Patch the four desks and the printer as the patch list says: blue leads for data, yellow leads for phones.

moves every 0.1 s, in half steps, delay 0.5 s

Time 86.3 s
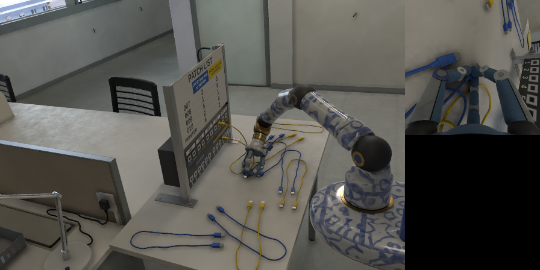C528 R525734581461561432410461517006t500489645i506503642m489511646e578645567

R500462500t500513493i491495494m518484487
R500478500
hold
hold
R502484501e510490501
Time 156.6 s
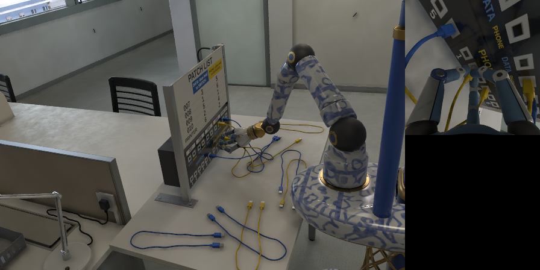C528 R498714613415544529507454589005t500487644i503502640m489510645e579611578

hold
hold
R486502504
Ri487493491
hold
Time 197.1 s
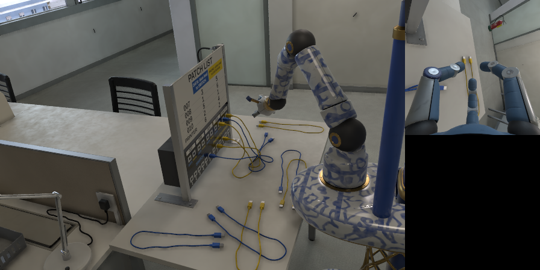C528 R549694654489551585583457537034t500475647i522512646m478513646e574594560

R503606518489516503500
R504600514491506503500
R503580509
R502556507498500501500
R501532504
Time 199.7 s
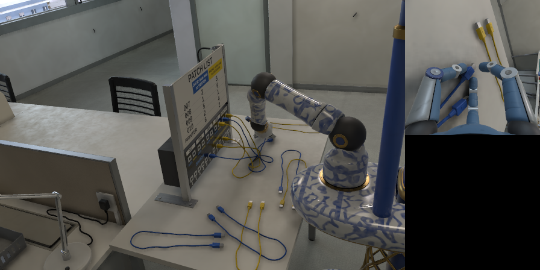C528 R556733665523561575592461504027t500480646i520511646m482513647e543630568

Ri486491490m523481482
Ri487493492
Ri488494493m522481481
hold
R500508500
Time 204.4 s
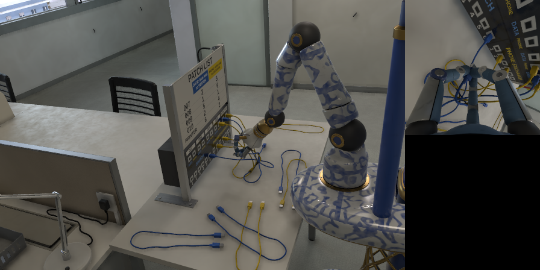C528 R513707581441573534511466593005t500487644i503501641m489508645e572585544

R480508511506500514500t499520488
Rt498514492i505501503m515480486
R498502501501500504500t500513494i492496494m518488488
hold
hold
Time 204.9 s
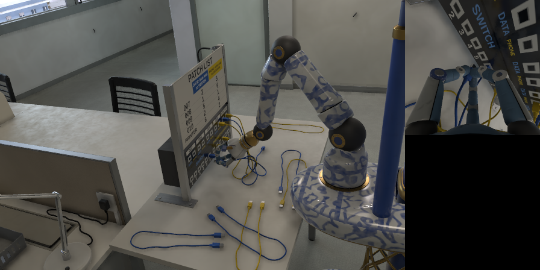C528 R493714582427561532507460591005t500487644i503501641m489508645e559597554

hold
hold
hold
hold
R489498507503506505500
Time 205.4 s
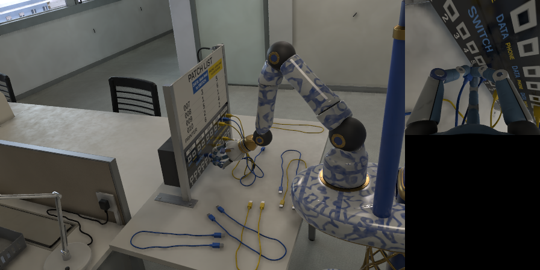C528 R491715583423554534510458590005t500487644i504501641m490510645e557601557

R479498513505508510500
R480500511504506507500
R488500507
R490500505
R488500505t500515492i489495493m519484486
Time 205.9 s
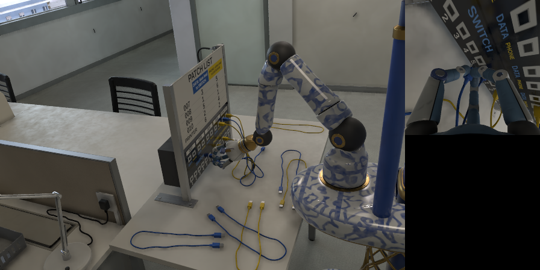C528 R491715583423554534510458590005t500487645i504501640m490510645e557601557

R488500505t500518490i487493490m522483483
R491500503t500520489i484492488m524482481
hold
R493502504
hold
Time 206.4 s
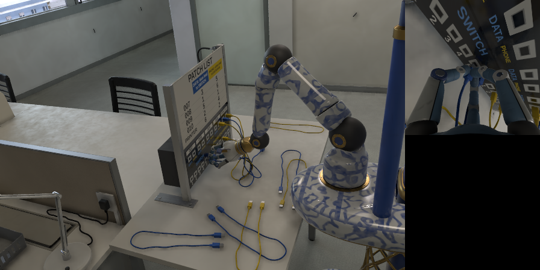C528 R487714585422550539516457589005t500487645i504501640m490510645e554604558

hold
hold
hold
hold
hold
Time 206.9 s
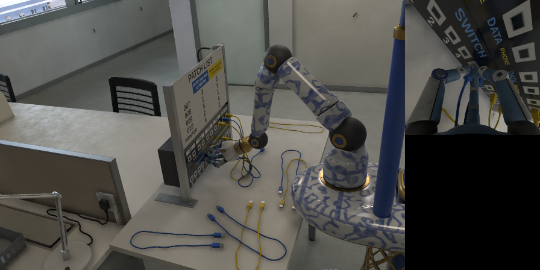C528 R486714586423550539516457589004t500488645i503501640m490510645e554604557

R498502501
R502502499
R507502498
R512502495
R512502495t500517490i486492490m521482483
R507500496t500519489i484491488m523480481
R504500499
hold
Rt500515493i490494493m518484487
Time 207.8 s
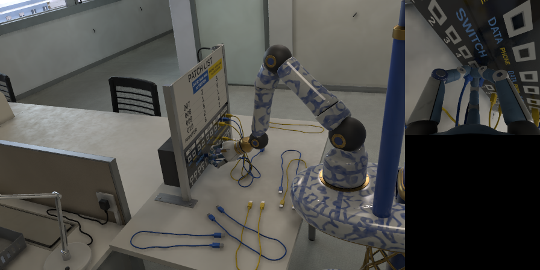C528 R486714585422550539516457589004t500488645i503502640m491511645e554604558

Rt500513493i491495494m516485488
Rt500514493
Ri490495493
hold
hold
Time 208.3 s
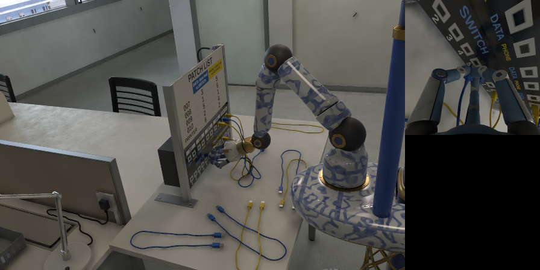C528 R488714585422550538516457589004t500488645i503501641m492511645e554604558

R501500498503502509500e486514504
R501502498507504517500
R499504498509504519500t500516491i489494492m518483486
R499502498507504519500t500518490i486493490m520482484
R496500501505502512500t500520488i484492488m523481481
R491500503t500521488i483491487m524480480
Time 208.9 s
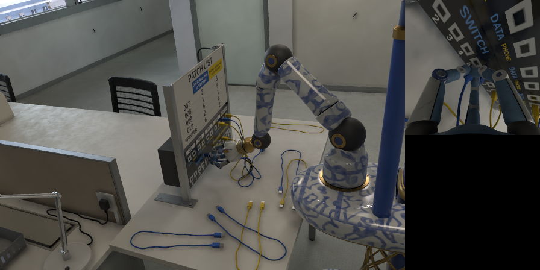C528 R488714585422549539517457589005t500487646i504501641m492511645e554604558

R488500505t500516491i489494492m518483486
R491500503t500514493i490495494m516484488
R491500503t500515492i490495493
R491500503t500517491i487494491m519482485
R491500503t500519489i485492489m522481482
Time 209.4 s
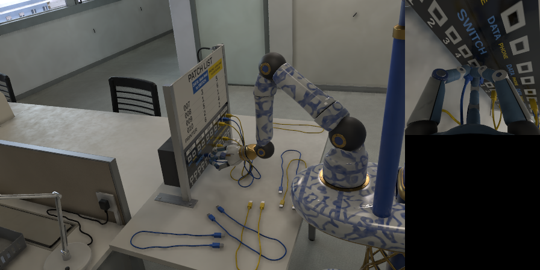C528 R488714584417536543525455585004t500487645i504501641m492511645e550611561

Rt500521487i483491486m524480479
hold
hold
R493502502494498505500i483491487
R493502504490498505500
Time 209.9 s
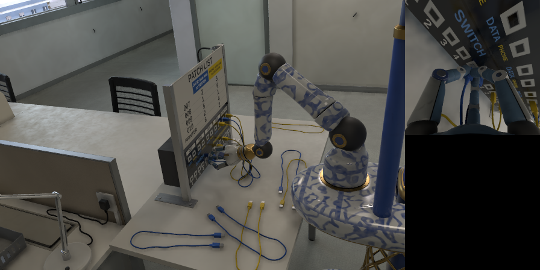C528 R486714585417536544525454585004t500488645i503501641m492511646e550611561

R493502504488500505500
R493502502490500505500
R493502502490498505500
R493502504493498504500
R493502502495498503500
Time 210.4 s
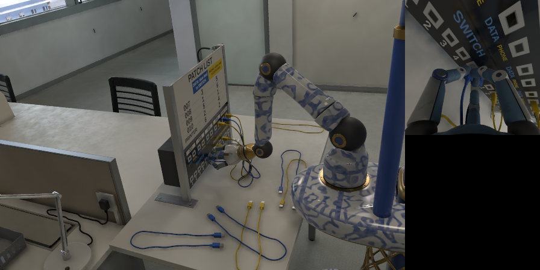C528 R486714585417535542526457587004t500488645i503501641m492511646e550611562

hold
hold
R494502500509500497500
R494502500519500491500
R492502498522498490500
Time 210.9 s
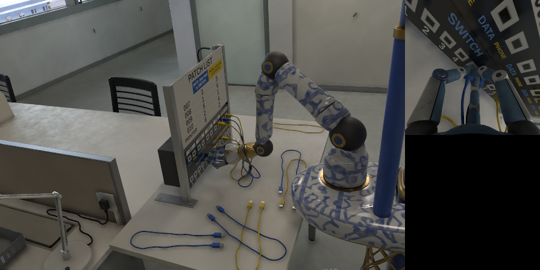C528 R486714585415536540527465590004t500488645i503501641m492511645e552611564

R492502498522498490500
R494502500519500491500
R494502500514500494500
R494502500509498497500
hold
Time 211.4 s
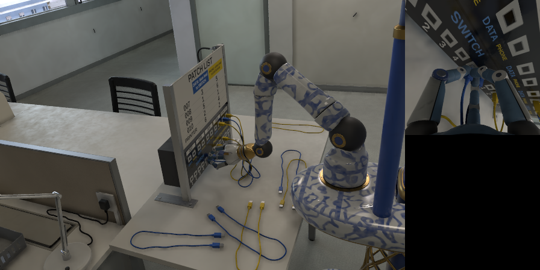C528 R486714585417536543526457586004t500488645i503501641m492511646e551611562

hold
R496502501496500501500
R495502503491500503500
R495502503490500505500
R495502503490500505500
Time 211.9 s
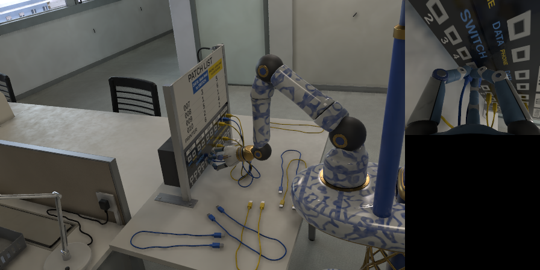C528 R486714585419534547523445580003t500489645i502502641m490511646e547612559

R495502503491498503500
R495502503493498502500
R496502501
R496502501498500501500
hold
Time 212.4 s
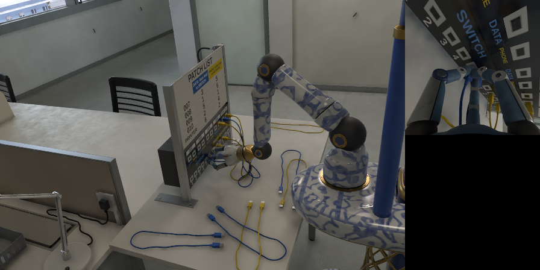C528 R486714585418535545525451583003t500489645i502502641m490511646e548612560

hold
R501502498
R505502497
R508502494
R511502493
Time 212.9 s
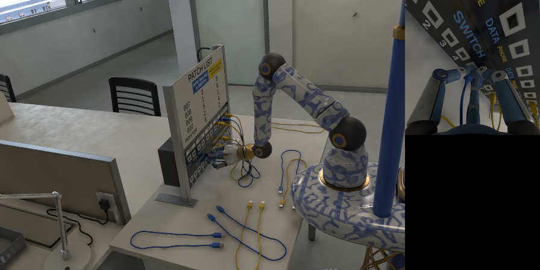C528 R486714585417535544526455585003t500489645i502502641m491512646e550611561

R510502495
R507500498
R504500499
hold
Rt500515492i490494492m519483486
Rt500514493i491495493m517483487
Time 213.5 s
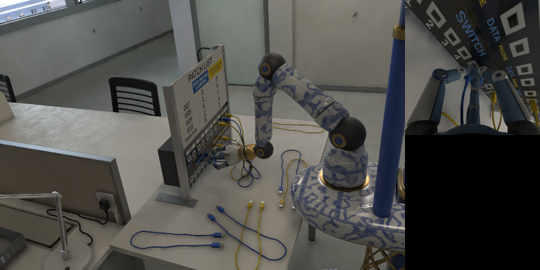C528 R487714584417535543525455586003t500489645i502502641m491512646e550611562

hold
R500502500505500506500
R500502500508500509500
R500502500510500509500
R500502500510500509500i490495493
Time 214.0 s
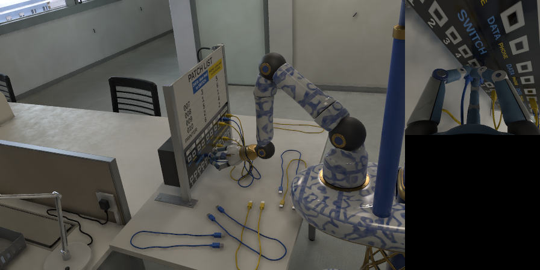C528 R488714584417535543525455586004t500488645i502502641m491512646e550611562

R497502503
R494500505
R490498505
R488500505t500517491i488493491m520482485
R488500505t500519489i485492489m522481482
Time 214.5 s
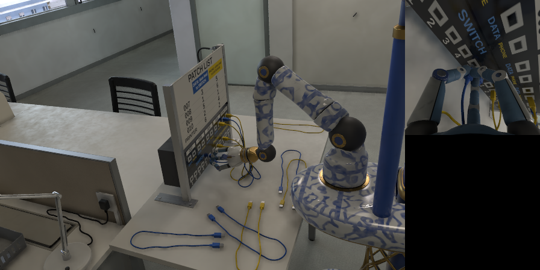C528 R488715584415530545527452583004t500488645i503501641m492511646e548615563

R490500505t500521487i483491486m525479479
R491500503499498502500
hold
R493502504
hold
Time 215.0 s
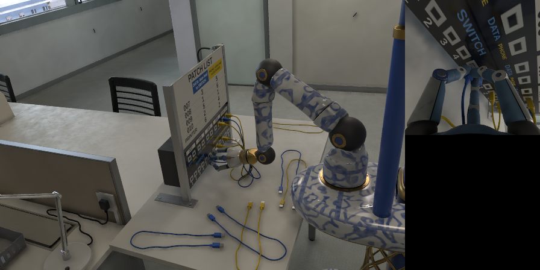C528 R487715585415526545529451582004t500488646i503501641m492511646e547617564

hold
R493500504495500503500
R494500505488500505500
R494500505485498508500
R494500505485498508500
R493500504
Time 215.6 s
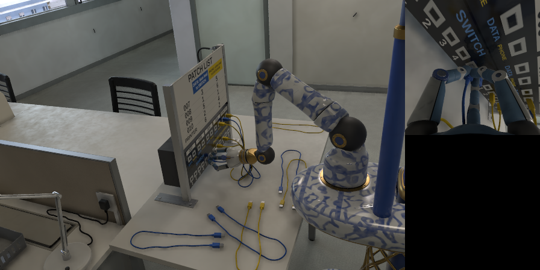C528 R486715585415526545529451583003t500488645i502501641m492511646e547617564

hold
hold
R493502504
R493502504501500504500
R493502504502500507500
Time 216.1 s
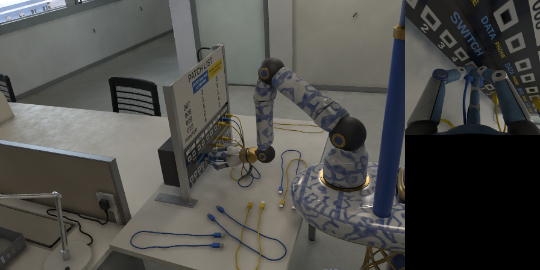C528 R486714585413527542530461587003t500488645i503501641m493512646e550617566

R493504504503498509500
R493504504503498509500
R490504505502498507500
hold
R488502507
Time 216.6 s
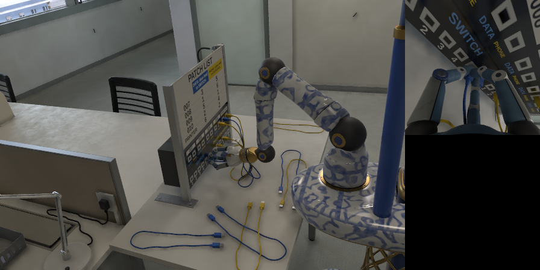C528 R486714585413526543531462587003t500488645i503501641m493512646e550617566

R488502507501500502500
hold
hold
hold
hold
